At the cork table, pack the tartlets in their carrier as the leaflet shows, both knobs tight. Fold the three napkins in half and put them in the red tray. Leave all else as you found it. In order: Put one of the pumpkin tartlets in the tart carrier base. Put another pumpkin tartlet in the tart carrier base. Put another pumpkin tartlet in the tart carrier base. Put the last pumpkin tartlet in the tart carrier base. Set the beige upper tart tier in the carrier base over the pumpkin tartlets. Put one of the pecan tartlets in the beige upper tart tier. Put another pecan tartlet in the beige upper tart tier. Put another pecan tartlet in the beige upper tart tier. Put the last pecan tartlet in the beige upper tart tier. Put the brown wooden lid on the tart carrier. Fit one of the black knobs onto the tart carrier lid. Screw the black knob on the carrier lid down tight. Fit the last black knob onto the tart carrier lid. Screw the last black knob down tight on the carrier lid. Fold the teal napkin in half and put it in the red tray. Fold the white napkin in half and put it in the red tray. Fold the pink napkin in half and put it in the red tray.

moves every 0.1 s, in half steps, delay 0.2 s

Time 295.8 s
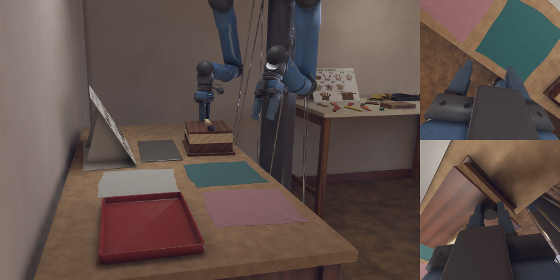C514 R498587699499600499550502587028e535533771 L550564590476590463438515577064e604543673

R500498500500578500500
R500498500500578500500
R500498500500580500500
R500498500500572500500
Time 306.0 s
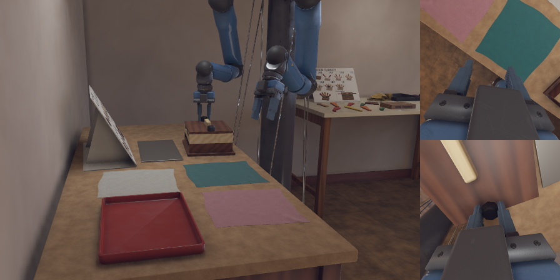C514 R498587700500600499400500508030e535533770 L550564590476590463438515577064e604543673

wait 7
R500500500500502500500
R500500500500510500500
R500500500500518500500
R500500500500522500500
R500500500500524500500
R500500500500522500500
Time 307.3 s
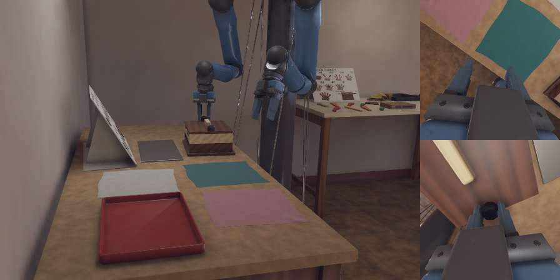C514 R498587700500600499401500516030e535533771 L550564590476590463438515577064e604543673

R500500500500522500500
R500500500500522500500
R500500500500522500500
R500500500501522499500
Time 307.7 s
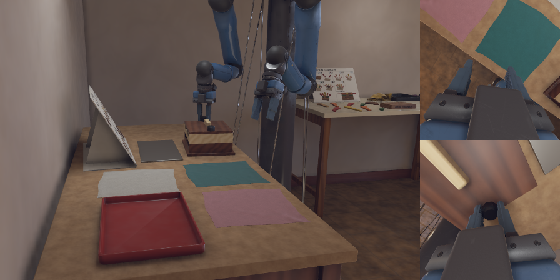C514 R498587700500600499405500532029e535533771 L550564590476590463438515577064e604543673

R500500500501522499504
R500500500500522500500
R500500500500522500500
R501500501500518500500
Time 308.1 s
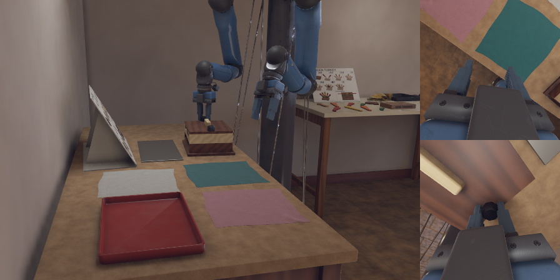C514 R498587699500600500412500547029e535533770 L550564590476590463438515577064e604543673

R500500500500512500500
R500500500500508500500
R500500500500500500500
hold
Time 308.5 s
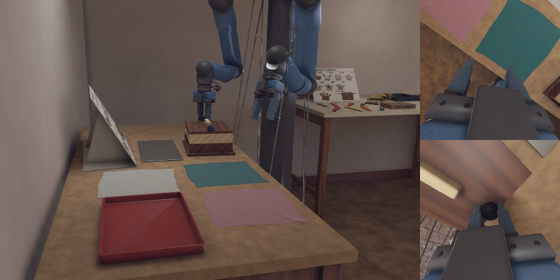C514 R498587699500600500417500555029e535533770 L550564590476590463438515577064e604543673

hold
hold
hold
R500500500500500500515
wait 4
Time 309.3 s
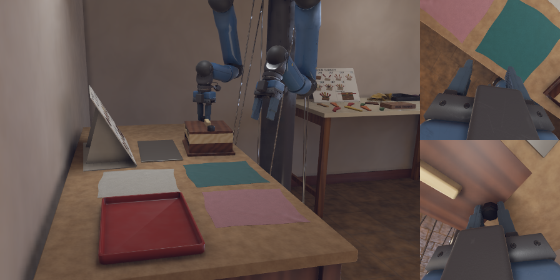C514 R498587699500600500417500555029e535533770 L550564590476590463438515577064e604543673

hold
R500500500500492500500
R500500500500458500500
R500498500500424500500
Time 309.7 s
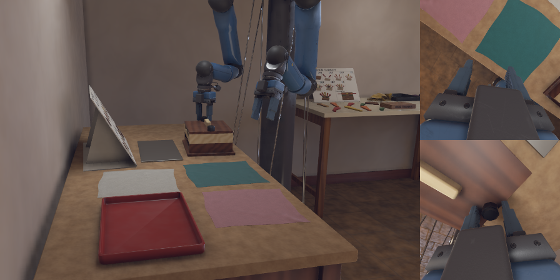C514 R498588699500600500417500555044e535533770 L550564590476590463438515577064e604543673

R501498501500418500500
R500500503500450500500
hold
R500500500
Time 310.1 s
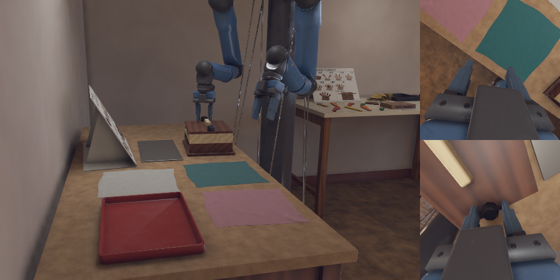C514 R498587699500600500401500513044e535533770 L550564590476590463438515577064e604543673

hold
hold
R500500500500500500460
R500500500500500500460
R500498500500500500460
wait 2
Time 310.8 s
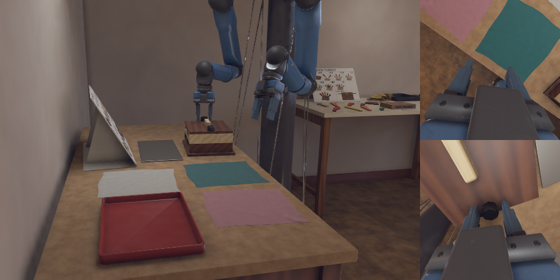C514 R498588700500600500400500506044e535533770 L550564590476590463438515577064e604543673

R500500500499500501469
hold
hold
hold
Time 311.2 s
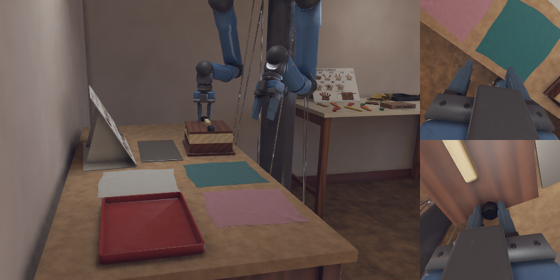C514 R498587700500600499400500506030e535533771 L550564590476590463438515577064e604543673

hold
R500500500500500500500
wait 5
R500500500500502500500
R500500500500510500500
R500500500500520500500
R500500500500522500500
R500500500500516500500
R500500500500510500500
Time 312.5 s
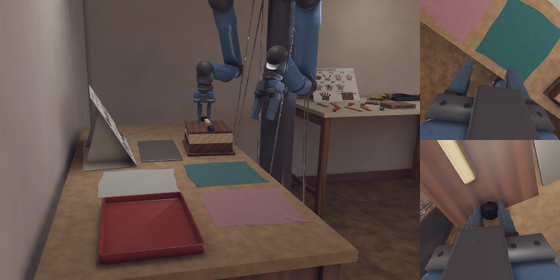C514 R498587700500600499401500513030e535533771 L550564590476590463438515577064e604543673

R500500500500508500500
R500500500500500500500
hold
hold
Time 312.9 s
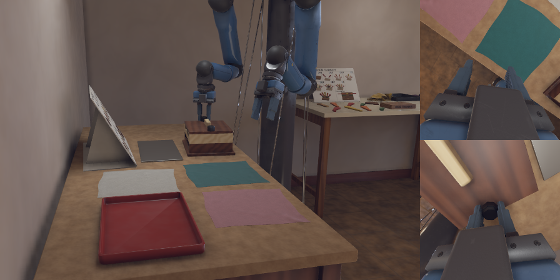C514 R498587700500600500402500521030e535533771 L550564590476590463438515577064e604543673

hold
hold
R500500500500498500514
hold
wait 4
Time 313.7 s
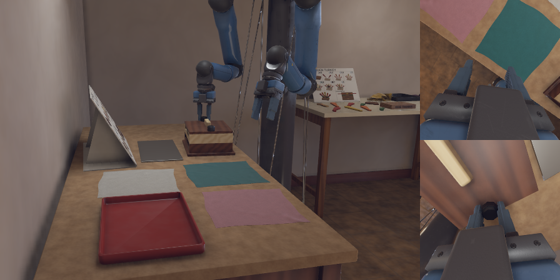C514 R498587700500600500402500521030e535533771 L550564590476590463438515577064e604543673

hold
R500498500500512500500
R500498500500526500500
R500500500500532500500
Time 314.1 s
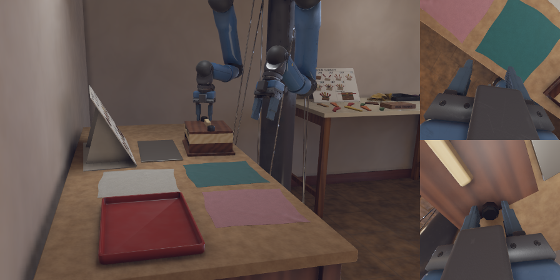C514 R498587700500600500402500520044e535533771 L550564590476590463438515577064e604543673

R500500500501530499500
R500500500501518499500
R500500500500506500500
hold
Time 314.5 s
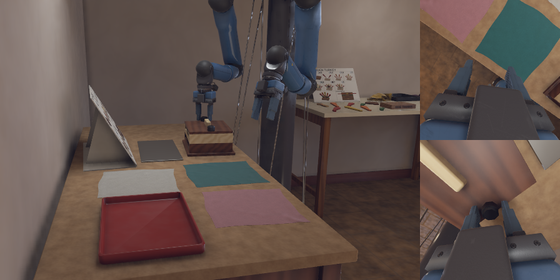C514 R498587700500600500408500540044e535533770 L550564590476590463438515577064e604543673

hold
R501498501500500500460
R501500501500500500460
R500500500500500500460
hold
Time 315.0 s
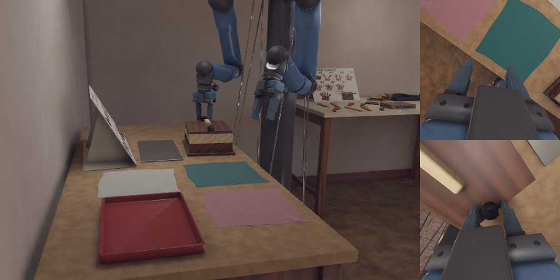C514 R498587700500600500410500543044e535533770 L550564590476590463438515577064e604543673

hold
R500500500500500500470
hold
hold
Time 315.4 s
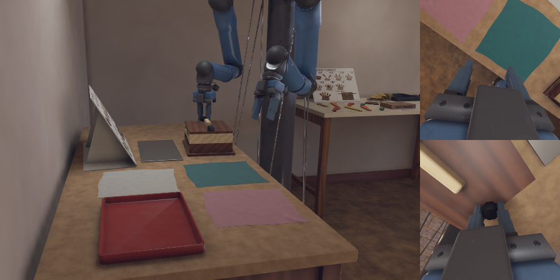C514 R498587700500600500410500543028e535533770 L550564590476590463438515577064e604543673

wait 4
R500500500500506500500
R500500500500510500500
R500500500500514500500
R500500500500516500500
R500500500500512500500
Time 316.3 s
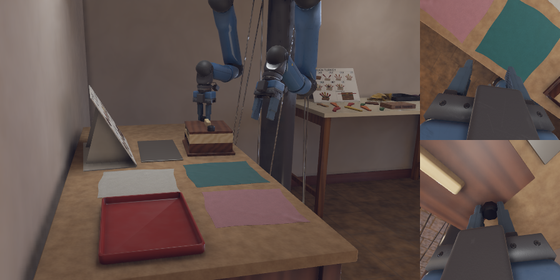C514 R498587700500600500411500546028e535533770 L550564590476590463438515577064e604543673

R500500500500508500500
R500500500500508500500
R500500500500508500500
R500500500500508500500
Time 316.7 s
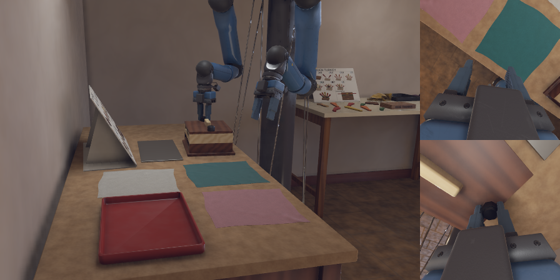C514 R498587700500600500414500552028e535533771 L550564590476590463438515577064e604543673

R500500500500508500500
R500500500500508500500
R500500500500500500500
hold
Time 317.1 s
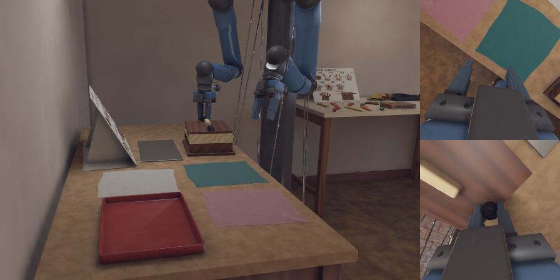C514 R498587700500600500416500555028e535533770 L550564590476590463438515577064e604543673

hold
hold
hold
R500500500500498500518
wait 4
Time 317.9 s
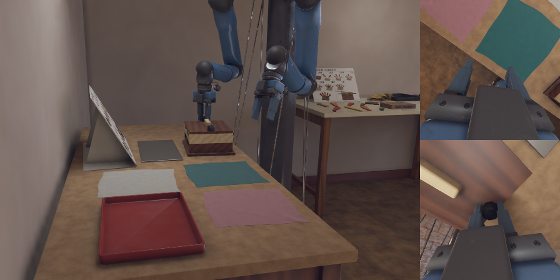C514 R498587700500600500416500554034e535533770 L550564590476590463438515577064e604543673

hold
R500496500
R500492500
R500488500
R500484500
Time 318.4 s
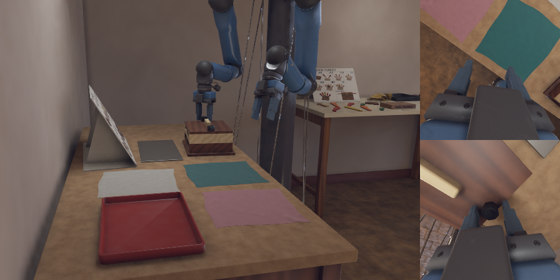C514 R498587700500600500416500554046e535533770 L550564590476590463438515577064e604543673

R500482500
R500482500
R500482500
R497482500500498500500
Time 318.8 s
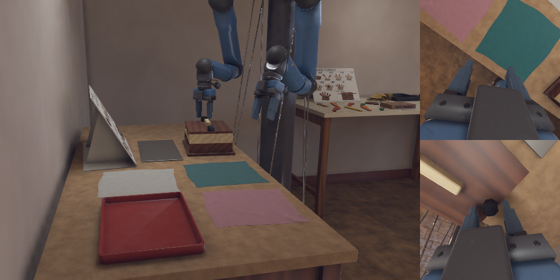C514 R498584700500600500416500554046e535533770 L550564590476590463438515577064e604543673

R492484500500486500500
R487486499500474500500
R486488498500468500500
R483490498500466500500
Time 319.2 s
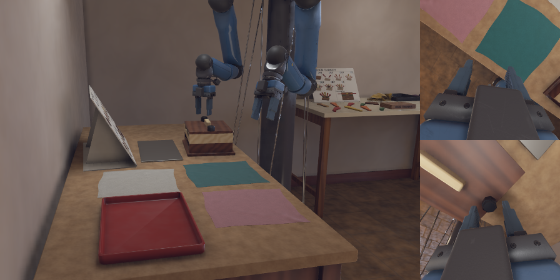C514 R497580699500600500413500550046e535534769 L550564590476590463438515577064e604543673

R483494498500468500500
R486496498500472500500
R490496499500480500500
R493496499500486500500
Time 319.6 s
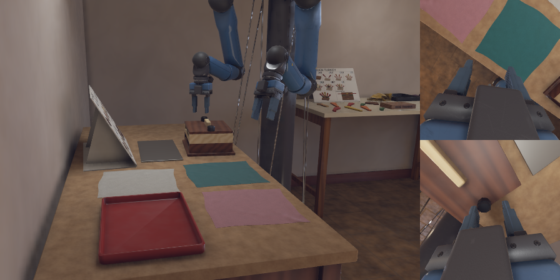C514 R494578699500600500404500527046e536535765 L550564590476590463438515577064e604543673

R494498500500492500500
hold
hold
hold
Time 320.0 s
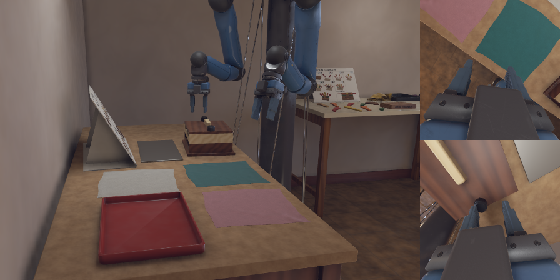C514 R492577699500600500401501516046e536536763 L550564590476590463438515577064e604543673

B501502499
B503506496
B506513491
B509521486
R502498494501500501500 B512528482
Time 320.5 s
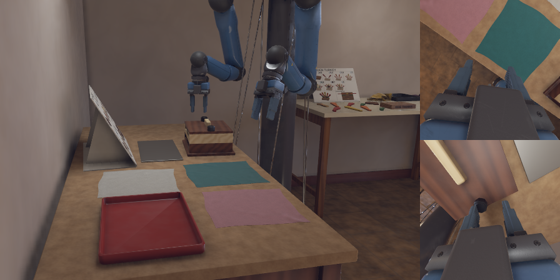C514 R492578699500600499401501516046e537536762 L550564589476590463439515578064e604543671

R504498493 B515534478
B518540473
B521545469
B523550467
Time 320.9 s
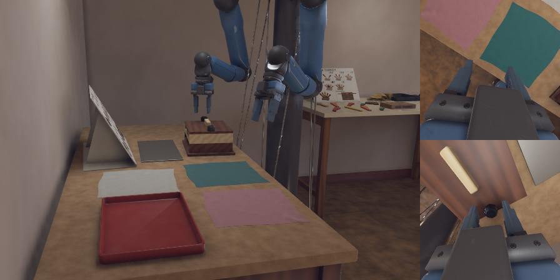C514 R496578693500600500402500520046e545536753 L549564581474590464442515580064e608543659

B525554464
B527557461
B528559459
B529561459
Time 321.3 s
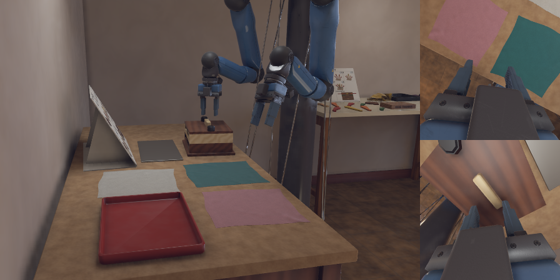C514 R504577680500600500405500530046e559536734 L546564563471590467450515585064e612543633

B529563458
B530564457
B530563457
B530562458
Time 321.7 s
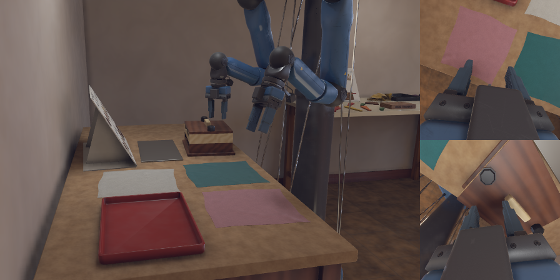C514 R514577659500600500410500543046e574536708 L539564538467590472463515592064e614543602

B528560459
B527558461
B525555463
B523550466
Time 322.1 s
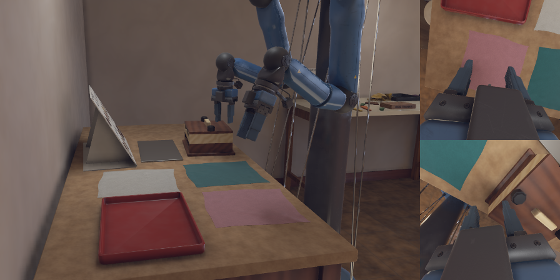C514 R519577639500600500416500554046e586536680 L528564515463590476475515596064e611543569

B521546469
B519540473
B516535476
B513529480
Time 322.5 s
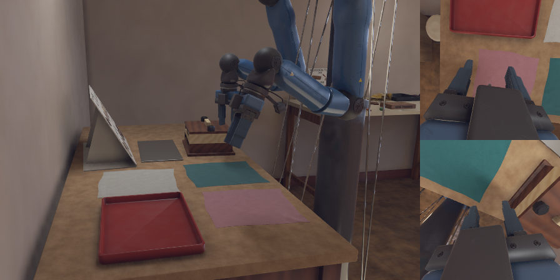C514 R522577622500600500422500563046e593536656 L518564498461590480485515598064e606543543

B510522485
B506515490
B503508495
hold
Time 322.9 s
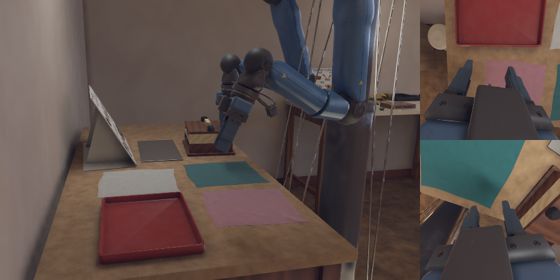C514 R523577612500600500426500568046e595536641 L511564489460590483491515599064e602543528

hold
hold
hold
hold
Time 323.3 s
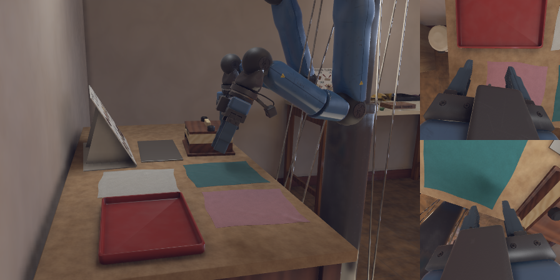C514 R523577611500600500427500568046e596536639 L510564488460590483492515599064e601543526

hold
hold
hold
hold
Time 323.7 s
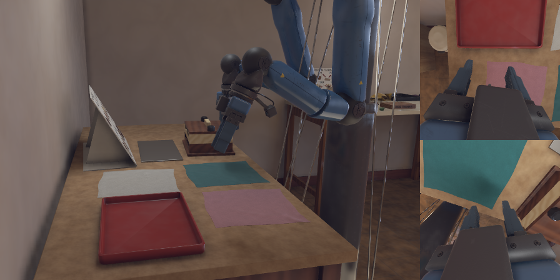C514 R523577611500600500427500568046e596536639 L510564488460590483492515599064e601543526

R498502502500496500504 L501502510500504498497
R494504499500492500500 L503506519499510496500
R492508499500488500500 L504512527499514496500
R492510501500484500500 L505514533499516496500
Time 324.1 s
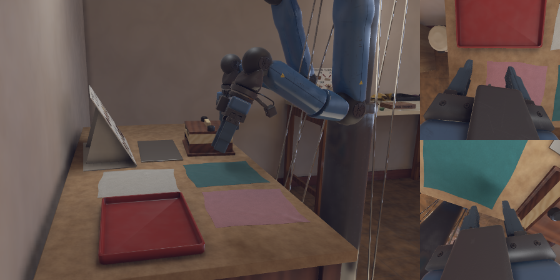C514 R523578611500600500426500567046e596536639 L510564489460590484493515599064e601543526

R490510501500480500500 L506516541497520493497
R486512500500478500500 L507516550497526492500
R484516500500476500500 L510520556497528490497
R482518501500472500500 L511524562498532488500
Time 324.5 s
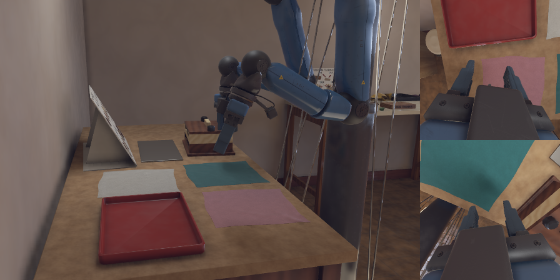C514 R521580611500600500419500558050e594537638 L511567496462591487507517598058e604543526

R484520502500470500500 L511526564498534488497
R484520500500470502500 L511526566497534490500
R484520500500468502500 L510526568497534490500
R486522500500468500500 L513524567498534488500
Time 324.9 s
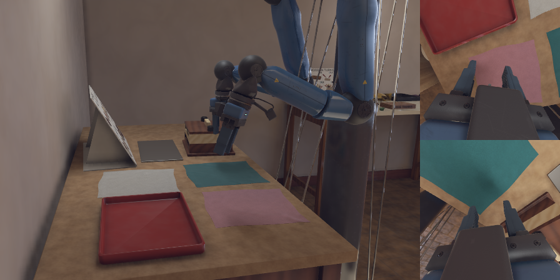C514 R517584611500600500409500540050e592538636 L513572509468594493531517593052e607542525

R488522500500470500500 L513524567498534488500
R490524501500470500500 L511526566498534488500
R492524501500470500500 L511524566498534488497
R492524501500470500500 L513524567498534488500
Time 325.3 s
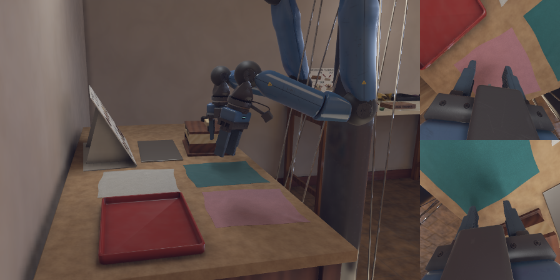C514 R514589611500600500402500517050e590539635 L516578524475597498555516582052e607542523

R494526501500470500500 L511524566497534490500
R496526499500470500500 L511526566497534490500
R498526500500470502500 L513526567498534488500
R500526500500474502500 L513526565498534488500
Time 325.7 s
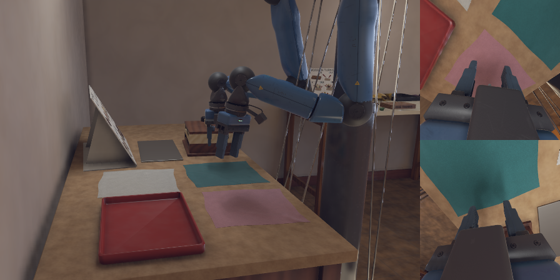C514 R512594611500600500400500494050e589539634 L518584539484599501576512564049e604543521

R500526500500484500500 L511532560498534488500
R500526500 L510538556498534488500
R500524500 L511544550497530490500
R500524500 L508548542497524492500
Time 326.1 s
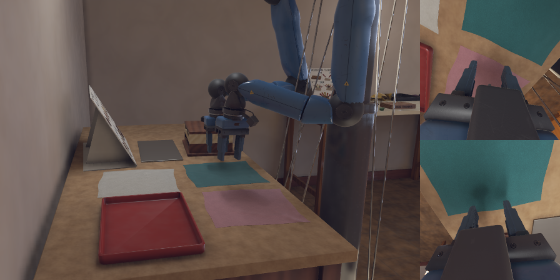C514 R512600611500600500403500476050e588539634 L521590553493600501591505542049e597543522

R502522500 L505546533499514496500
R500518500 L506544527
R500516500 L505538523
R500514500 L503532519
